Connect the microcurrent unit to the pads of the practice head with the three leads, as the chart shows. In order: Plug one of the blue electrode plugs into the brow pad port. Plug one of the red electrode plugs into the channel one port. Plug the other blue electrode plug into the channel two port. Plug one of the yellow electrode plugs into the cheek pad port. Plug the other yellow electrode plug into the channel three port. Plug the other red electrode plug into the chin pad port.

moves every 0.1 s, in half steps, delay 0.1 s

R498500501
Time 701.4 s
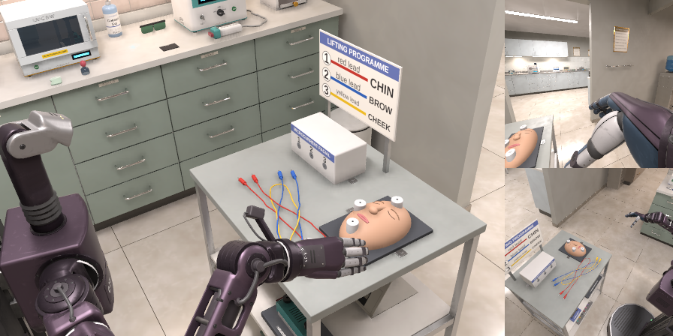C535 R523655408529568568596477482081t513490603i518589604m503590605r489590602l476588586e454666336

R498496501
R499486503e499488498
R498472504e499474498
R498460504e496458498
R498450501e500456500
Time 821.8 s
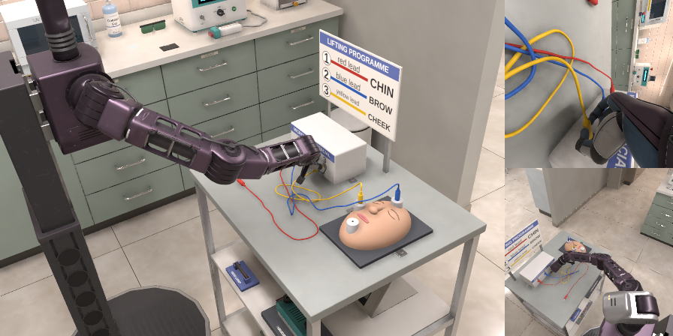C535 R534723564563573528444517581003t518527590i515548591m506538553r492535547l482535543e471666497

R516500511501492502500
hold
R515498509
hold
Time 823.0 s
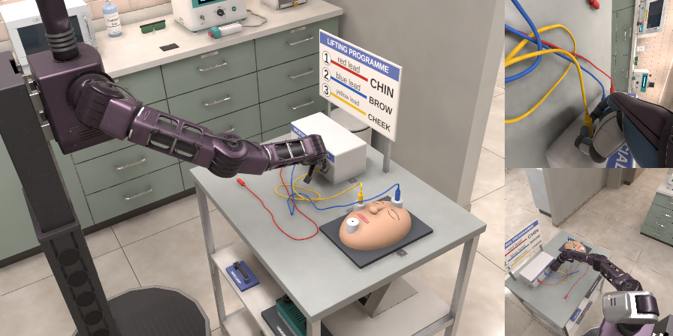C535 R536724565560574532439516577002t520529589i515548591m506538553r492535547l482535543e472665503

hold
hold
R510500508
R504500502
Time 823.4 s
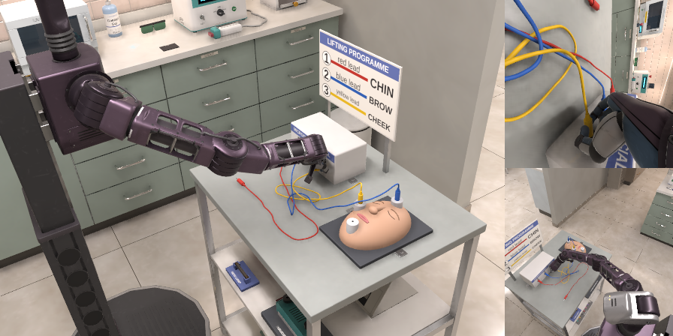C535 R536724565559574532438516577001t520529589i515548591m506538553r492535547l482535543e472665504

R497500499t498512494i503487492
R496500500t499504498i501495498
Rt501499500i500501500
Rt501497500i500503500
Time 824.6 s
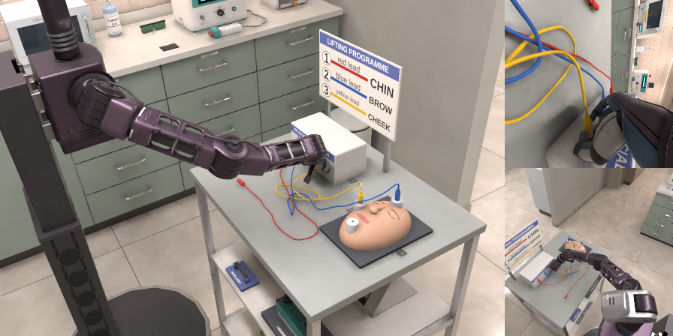C535 R535723565559574532438516577013t516522590i514557592m506537558r492534551l482533546e472665501

Rl501499502
Rt499500500m500500502l501499502
Rt499500500
Rr500500501l500500501
R493492500498502501500t499501500i500499500m500500501l500500501
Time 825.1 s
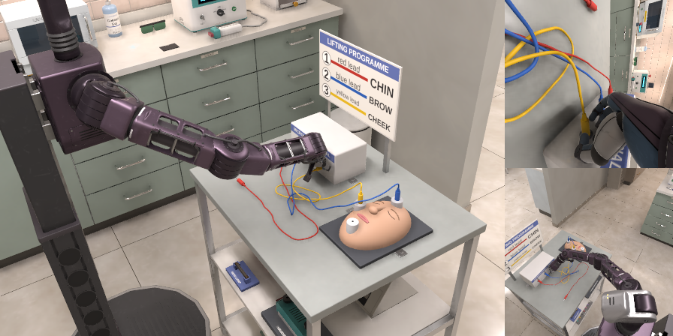C535 R535722565559574532438516577014t515521590i514558592m506537562r492534555l483532548e472665500

R486484500498504504500t500501500
R475476497499510513500
R463474495497520525500l500501501
R455474496495530537500
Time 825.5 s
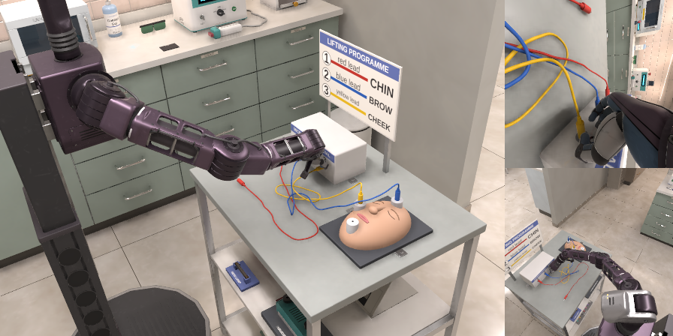C535 R533720564558576529440515579013t514522590i514557592m506537562r492534555l482532549e472663497

R448480497494538539500e507470467
R446484497494542539500
R443488496494544539500
R443490496496544538500
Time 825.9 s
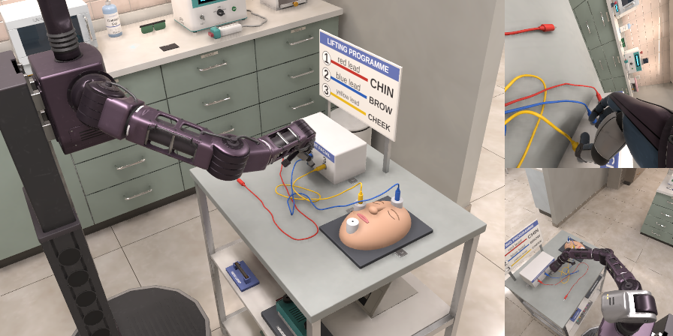C535 R522716563539591512463504593012t514522590i514557592m506537563r492534555l482533550e473657488

R443494496498546537500
R442498494499548536500
R443500496500550533500
R445502495501550531500
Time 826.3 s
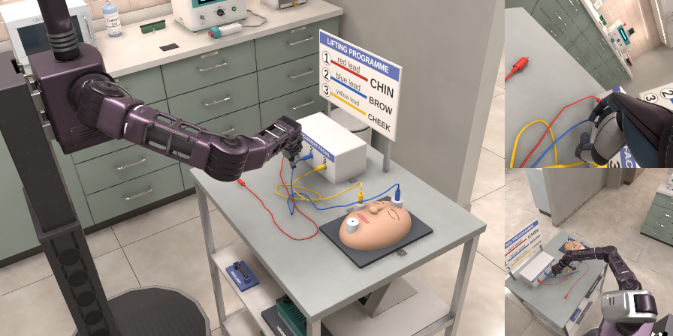C535 R511715562520598502489500599012t514522590i514557592m506537563r492534555l482533550e473655484

R444504493502550529500
R444506493507552529500
R444506493510552527500
R445508492512552526500
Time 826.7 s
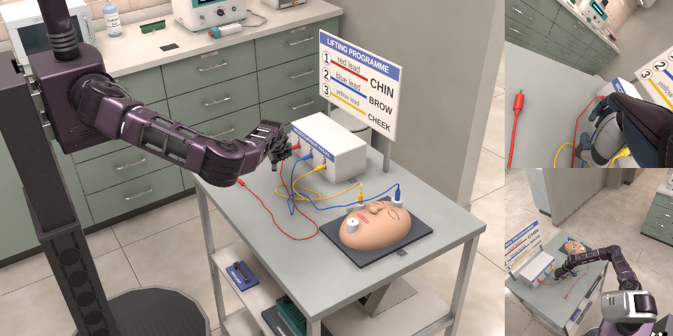C535 R498717560498600502529499596012t514522590i514557592m506537563r492534555l482533550e470655476

R445510492512552526500
R448514493514552526500
R450518492519552526500
R454522491520548523500
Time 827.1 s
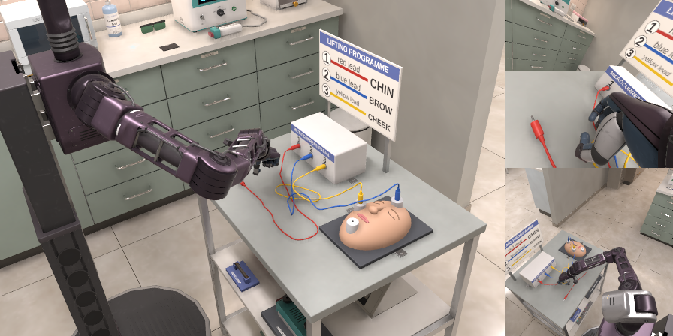C535 R488719559483597515561499579012t514522590i514557592m506537563r492534555l482533550e464660470

R457524492521546522500
R466524495519538519500e470526479
R479524497513526513500
R490520499507514507500
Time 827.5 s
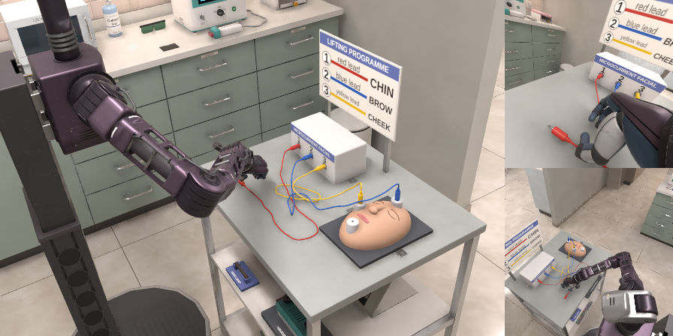C535 R480723558477591533581500558012t514522590i514557592m506537563r492534555l482533550e458666466

R496510500
hold
hold
R498500501
hold
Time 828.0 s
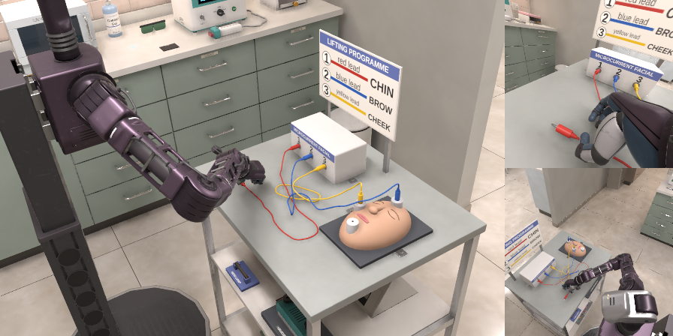C535 R479725557476590536583500555012t514522590i514557592m506537563r492534555l482533550e457667465

hold
R499500503
hold
R499500503
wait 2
R493500507
R486502516
